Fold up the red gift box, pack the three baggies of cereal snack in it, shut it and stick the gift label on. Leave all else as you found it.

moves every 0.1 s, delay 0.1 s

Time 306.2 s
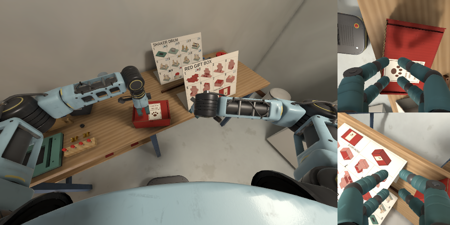C556 R538612335518580557438554443016t518484631i519516631m481516631r481484631e604569291 L467621336500600509475492596012t519514631i519485631m481485631r481514631e405563289 E495556

hold
hold
hold
Rt500495500i500505500m500506500r500494500 L478495490499493500500t500507500i500493500m500494500r500507500
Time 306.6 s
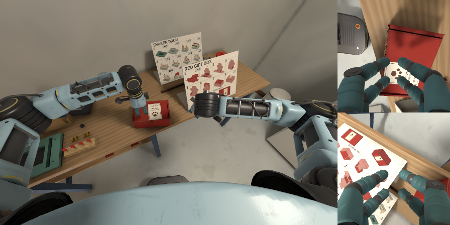C556 R538612335518580557438554443016t518484631i519516631m481516631r481484631e603569291 L465620335499600508474492596012t519514631i519486631m481486631r481514631e403563287 E495556

Rt500483500i500517500m500517500r500483500 L457490482498487499500t500519500i500481500m500482500r500519500
Rt500472500i500528500m500528500r500472500 L440487476497482499500t500529500i500471500m500471500r500529500e457488465
Rt500465500i500536500m500536500r500465500 L434486474496481499500t500535500i500464500m500464500r500536500e456487459
Rt500466499i500533500m500534500r500467500 L434485473496481499500t500534500i500464499m500463499r500536500
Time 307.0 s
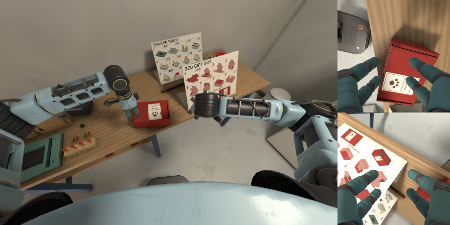C556 R538612335518580557438554443057t518462632i519536632m481535632r481465632e604569291 L453617330499600506461494592056t519537631i519465632m481466632r481535631e395561281 E495556

Ri500525499m500525499r500475499 L437485475496481499500t500522500m500474499
L446488479496484499500t500511499i500486499r500514499
Ri500506499 L457491483496487499500
L473494489
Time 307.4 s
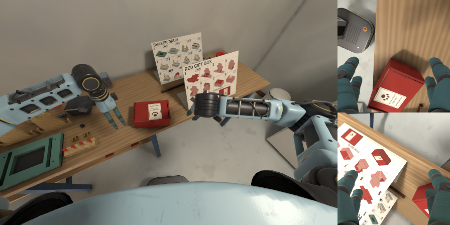C556 R538612335518580557438554443112t518434631i519565631m481565632r481435631e604569291 L434613323500600502444498583112t519565631i519435631m481435631r481565631e383558267 E495556

hold
hold
L499499498500499501500
hold
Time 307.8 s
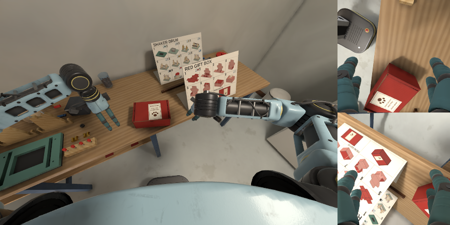C556 R538612335518580557438554443112t518434631i519566631m481566631r481434631e604569291 L429612321500600500440500580112t519566631i519434631m481434631r481566631e380557262 E495556

hold
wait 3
R501499499 L501499500
R501499498
hold
